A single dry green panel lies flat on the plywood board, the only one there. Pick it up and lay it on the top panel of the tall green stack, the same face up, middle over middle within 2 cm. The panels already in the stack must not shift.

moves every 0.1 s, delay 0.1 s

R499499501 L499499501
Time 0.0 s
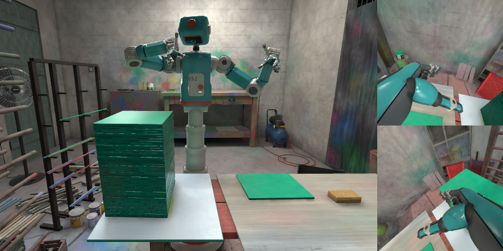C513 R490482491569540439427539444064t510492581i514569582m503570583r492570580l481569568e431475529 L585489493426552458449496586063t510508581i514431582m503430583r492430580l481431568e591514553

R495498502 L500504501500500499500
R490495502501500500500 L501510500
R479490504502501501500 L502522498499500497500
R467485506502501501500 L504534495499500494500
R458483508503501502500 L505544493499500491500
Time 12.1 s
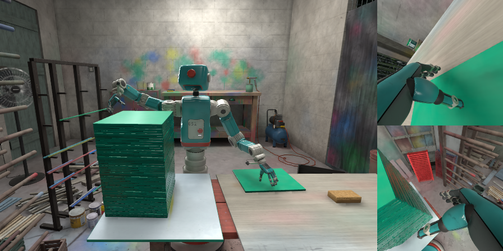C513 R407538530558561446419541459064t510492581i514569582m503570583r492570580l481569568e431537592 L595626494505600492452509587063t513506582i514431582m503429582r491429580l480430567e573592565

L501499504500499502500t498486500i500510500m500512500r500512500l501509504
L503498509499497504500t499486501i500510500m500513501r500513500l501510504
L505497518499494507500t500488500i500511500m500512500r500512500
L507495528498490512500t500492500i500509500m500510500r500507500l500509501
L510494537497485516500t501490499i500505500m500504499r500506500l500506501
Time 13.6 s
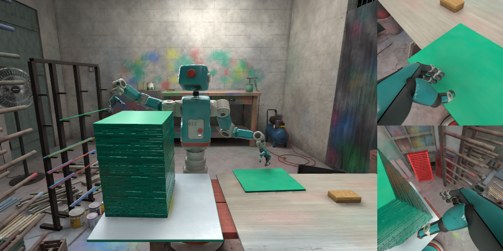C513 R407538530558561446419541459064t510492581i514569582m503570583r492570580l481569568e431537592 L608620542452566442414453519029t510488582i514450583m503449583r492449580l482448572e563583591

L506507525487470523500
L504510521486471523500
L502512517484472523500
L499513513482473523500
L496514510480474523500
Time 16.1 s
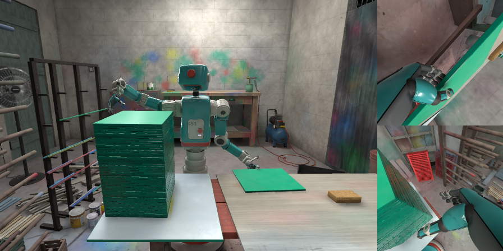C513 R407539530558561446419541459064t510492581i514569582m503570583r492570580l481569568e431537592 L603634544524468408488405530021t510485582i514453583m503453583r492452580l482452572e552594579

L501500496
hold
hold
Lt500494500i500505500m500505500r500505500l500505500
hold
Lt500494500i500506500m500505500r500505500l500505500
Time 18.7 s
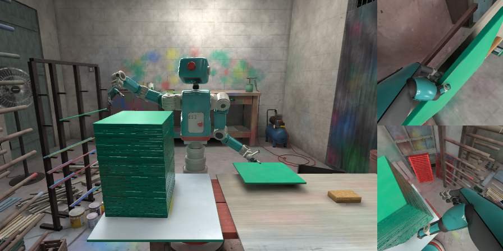C513 R407526530558561446419541459064t510492581i514569582m503570583r492570580l481569568e431522594 L603622543524469408488405529005t511475582i514461583m503461582r492462581l482465572e551581580

L501498500498500500500m500511495r501509496
hold
hold
hold
L500497498499501500500
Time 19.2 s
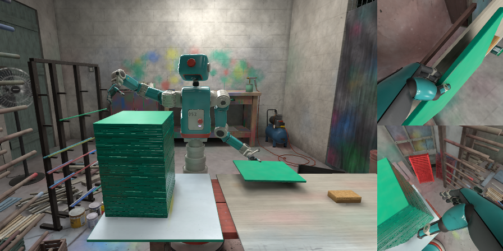C513 R407526530558561446419541459064t510492581i514569582m503570583r492570580l481569568e431521594 L603621543524468408488405530005t511475582i514461583m502461582r492463581l482466572e551581580

L501495496499503499500t504467476
L502492492498506499500e506497506
L502489488498509499500
L503484483498512499500
L503480479498515499500
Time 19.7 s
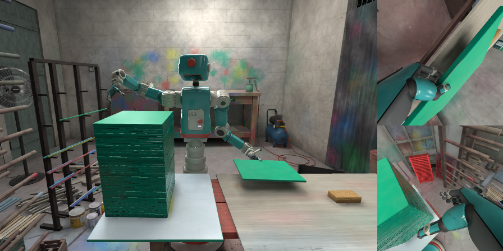C513 R407525530558561446419541459064t510492581i514569582m503570583r492570580l481569568e431521594 L604618538514468406489405531005t510475582i514461583m502461582r492463581l482466572e554580582

L502477476499517499500
L502475474499518499500
L501472473498518499500r501508495
L500469472498518500500l499500500
L498467471499518500500
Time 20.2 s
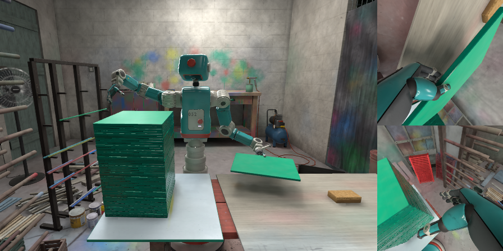C513 R407525530558561446419541459064t510492581i514569582m503570583r492570580l481569568e431521594 L604606526486468406497406533005t510475582i514461583m501461582r492463581l482466572e562578582

L496465470499518500500r500507497
L493463470498518501500
L491462471498518501500t504467476r500506497l501501500
L489460471499518501500
L487459471499517501500
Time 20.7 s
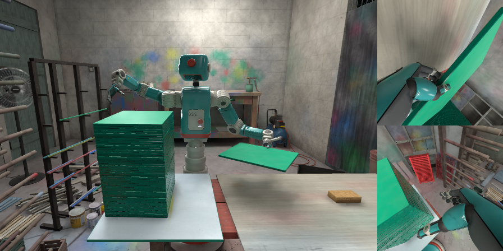C513 R407525530558561446419541459064t510492581i514569582m503570583r492570580l481569568e431521594 L600588510456468416507406532005t510475582i514461583m501461582r492463580l481465572e574574578

L484458472498517501500
L481458473498516500500
L479459474499515500500
L477459475499515501500
L474460476499514501500
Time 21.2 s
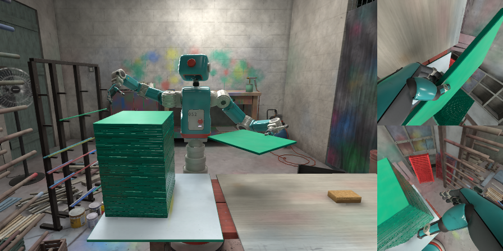C513 R407525530558561446419541459064t510492581i514569582m503570583r492570580l481569568e431521594 L589565494431468435517406528005t510475582i514461583m501461582r492462580l481465572e589567565

L472461478499514501500
L469462480499513501500
L467463481499512502500t503468477m502512494l500501500
L465464482499511502500
L463466483499511501500
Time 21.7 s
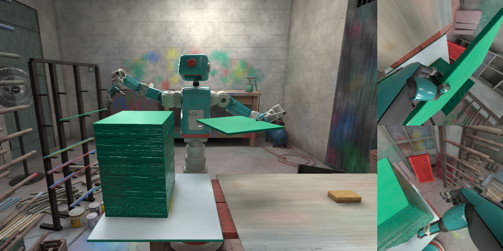C513 R407525530558561446419541459064t510492581i514569582m503570583r492570580l481569568e431521594 L574547484418468452523405524005t510475582i514461583m502460582r492462580l481465572e594559554

L460468484499510501500m500511495l500502499
L458470485499510502500
L456473487499509502500
L454476488499508501500
L452478489499508501500m502512494r501506497l501501500
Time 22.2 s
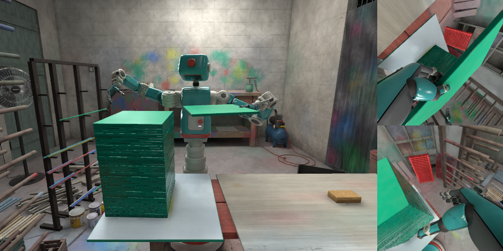C513 R407525530558561446419541459064t510492581i514569582m503570583r492570580l481569568e431521594 L550530475410469469527405519005t509475582i514461583m501460582r491462580l481466572e592550533

L450481491500508502500
L449485492500507502500
L448488493499506502500m498510496r501506497l501503499
L447491494499505502500
L447494496500504502500
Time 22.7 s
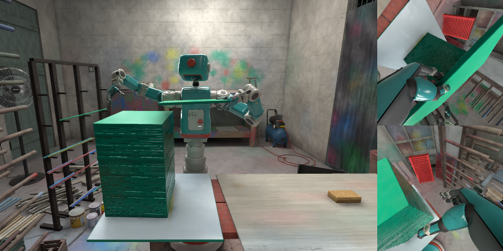C513 R407525530558561446419541459064t510492581i514569582m503570583r492570580l481569568e431521594 L526523471407469479528405515005t509476582i514462583m506460583r492462579l481464572e582548520

L447497497500504502500t505467477m499511495r500505498l502503499
L447500497499503502500
L450503498499503501500
L454504499
L461504500500502502500
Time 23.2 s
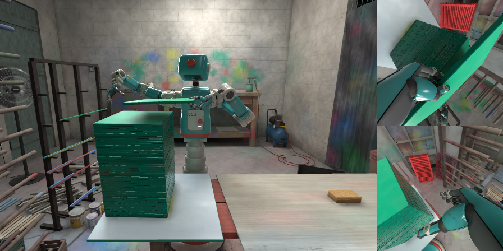C513 R406526530558561446419541459064t510492581i514569582m503570583r492570580l481569568e431521594 L499523469406469485529405514005t509476582i514461583m503460583r491462579l481465572e566546509

L469503500
L478502501
L487501501
L494500501
hold
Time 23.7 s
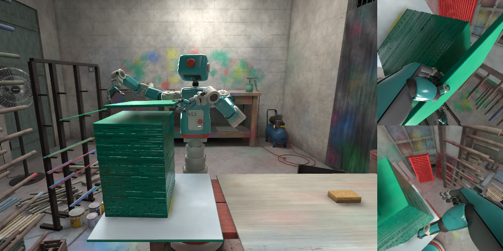C513 R407526530558561446419541459064t510492581i514569582m503570583r492570580l481569568e431521594 L484526469406469487530405513005t509476582i514461583m503460583r491462579l481465572e555546507

hold
L501499502501500502500
Lt506467477m501512494
hold
L501500501501500502500
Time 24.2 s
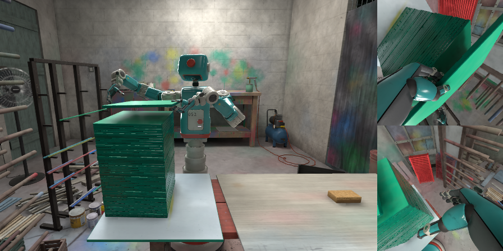C513 R407525530558561446419541459064t510492581i514569582m503570583r492570580l481569568e431521594 L483526469406468487530405512005t510476582i514462583m507460583r491462579l482465572e555546507

L501504500
L501509500502499503500
L501514499504499503500
L501516499504499503500
L501515500503499502500
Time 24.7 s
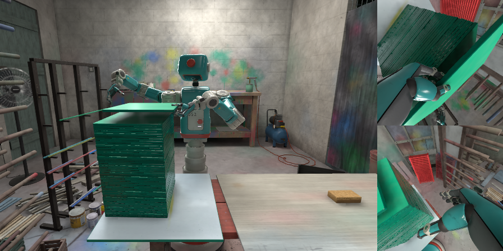C513 R407525530558561446419541459064t510492581i514569582m503570583r492570580l481569568e431521594 L483532468407467484532406508005t510476582i514462583m507460583r491462579l482465572e555550508

L502513501
L501511502
L501508502
L501505501t506467477m496513493r501504499l502504498
L501503501
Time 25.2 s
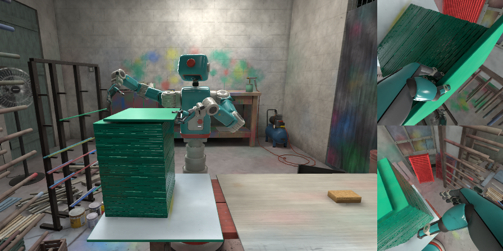C513 R407525530558561446419541459064t510492581i514569582m503570583r492570580l481569568e431521594 L484538467407467483532406507005t510476582i514462583m507460583r491462579l482465572e556554510

hold
L501501502500500500500t502481491i499511495m497507497r500502499l501502500
Lt499500500i500501500m500501500r499500500l500500501
Lt500502500i500498500m501498500r500498500l500498500
Lt500504500i500496500m502496500r500496500l500496500
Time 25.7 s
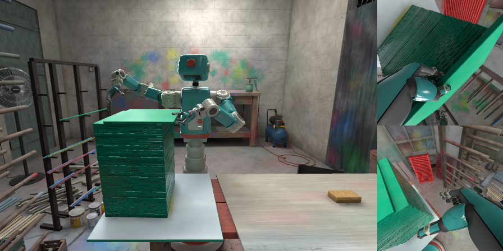C513 R407525530558561446419541459064t510492581i514569582m503570583r492570580l481569568e431521594 L484539468407468483531405507008t510478582i515460583m506460583r491461580l482465573e556554510

Lt500509500i500490500m501490500r500491500l500485499
L500499501500500501500i500490499m498493500r500491500
Lt500506500i499494499m497496500r500494500l500493500
L501499501i499499500l500497500
Li499501500m498500500
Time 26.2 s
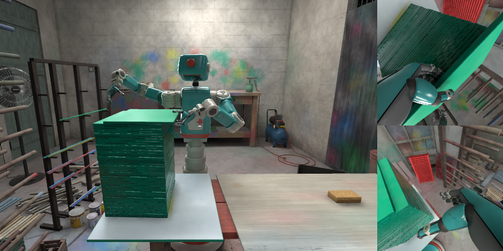C513 R407526530558561446419541459064t510492581i514569582m503570583r492570580l481569568e431521594 L484538468407467483532406507026t510486582i514451583m505451583r491451580l482451572e555554510

Lm498500500
L503499501r500500501
L507500501
L512500501
L516499501
L518499501499500499500t500512500i500488500m500488500r500489500l500489499
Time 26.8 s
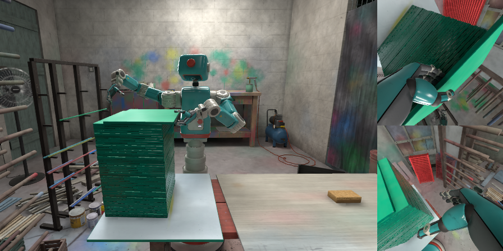C513 R407526530558561446419541459064t510492581i514569582m503570583r492570580l481569568e431521594 L487539467407467483532406507025t510487582i514452583m503451583r491451581l482450572e558555511

L517498501500500498500t500521499i500479500m500480500r500479500l499482496
L513495501501500494500m500481499r501482500l500485496
L506491501501500489500m500489499r500488499l500491496
L501489501501501485500r500496499
L499487501502501484500
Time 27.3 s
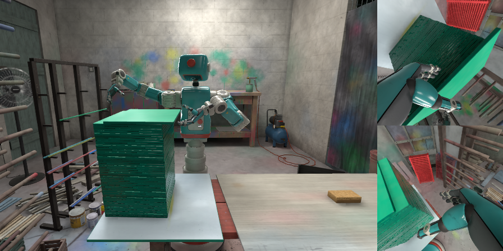C513 R407525530558561446419541459064t510492581i514569582m503570583r492570580l481569568e431521594 L493536467404478483521402506063t510507581i514432583m503431583r492431581l482432568e561549509

L498487502502501484500
L498487502502501483500
L498487501502501483500
L497487501502501483500
L497488502502501485500
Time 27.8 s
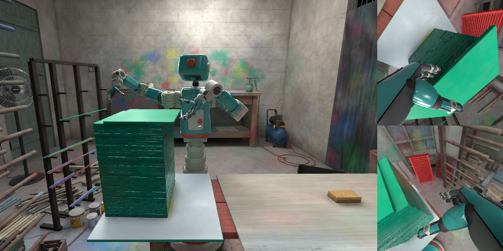C513 R407526530558561446419541459064t510492581i514569582m503570583r492570580l481569568e431521594 L491531467402509485490400503063t510508581i514432583m503430583r492430580l482431568e555534504

L499490502502501489500
L500494501501501493500
L501497501
hold
hold
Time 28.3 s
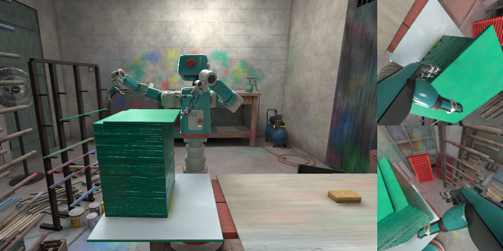C513 R407525530558561446419541459064t510492581i514569582m503570583r492570580l481569568e431521594 L490528467404524487476403501063t510508581i514432583m503430583r492430580l482431568e551528504

hold
hold
hold
L501499503
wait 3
L500500499
L499500496
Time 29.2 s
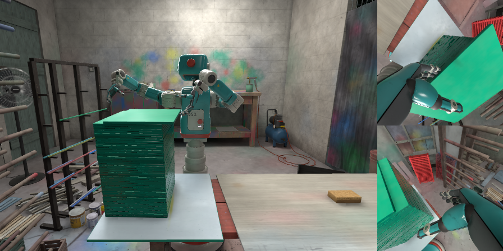C513 R407525530558561446419541459064t510492581i514569582m503570583r492570580l481569568e431521594 L490528468404524487476403501063t510508581i514432583m503430583r492430580l482431568e552528504

L497500494
L495500494
L491500497
L487500500
L484500503
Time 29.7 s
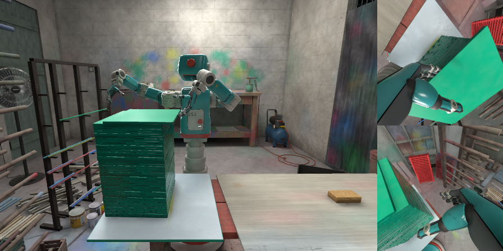C513 R407525530558561446419541459064t510492581i514569582m503570583r492570580l481569568e431521594 L487528465404524487476403501063t510508581i514432583m503430582r492430580l482431568e547526504

L484500504
L490499503
hold
L504499502
L510498501
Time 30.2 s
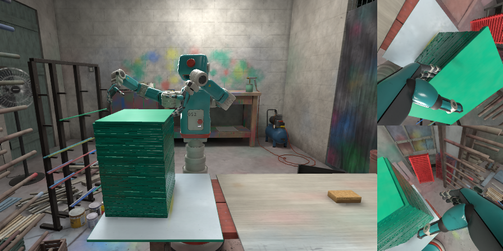C513 R407526530558561446419541459064t510492581i514569582m503570583r492570580l481569568e431521594 L481528465404524487476403501063t510508581i514432583m503430582r492430580l482431568e543525504

L516496500
L522493500
L527490500
L530488500
L527489500
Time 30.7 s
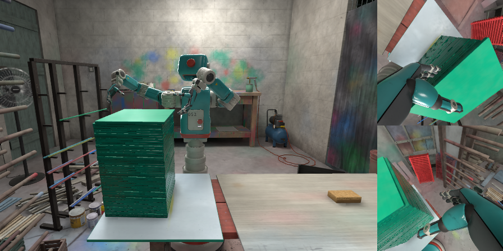C513 R407525530558561446419541459064t510492581i514569582m503570583r492570580l481569568e431521594 L490525464404524486476403501063t510508581i514432583m503430583r492430580l482431568e548525504

L521491500
L512494500
L505498501
hold
hold
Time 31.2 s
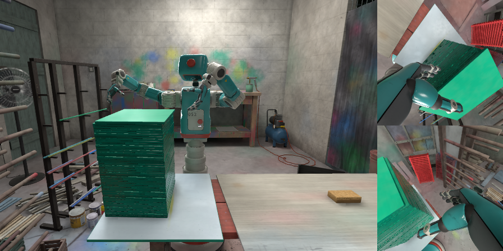C513 R407526530558561446419541459064t510492581i514569582m503570583r492570580l481569568e431521594 L498522464404524487476403501063t510508581i514432583m503430583r492430580l482431568e553524504

hold
hold
hold
hold
hold
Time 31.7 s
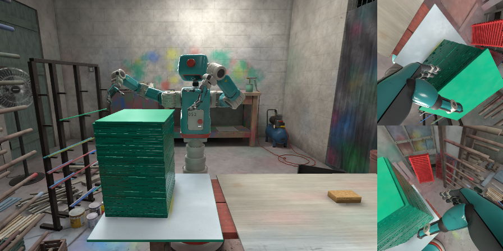C513 R407525530558561446419541459064t510492581i514569582m503570583r492570580l481569568e431521594 L498522464404524487476403501063t510508581i514432583m503430583r492430580l482431568e553524504

hold
hold
hold
hold
hold
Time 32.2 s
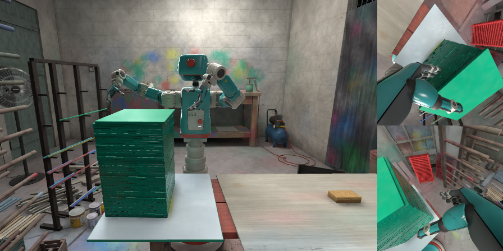C513 R407525530558561446419541459064t510492581i514569582m503570583r492570580l481569568e431521594 L498522464404524487476403501063t510508581i514432583m503430583r492430580l482431568e553524504

done
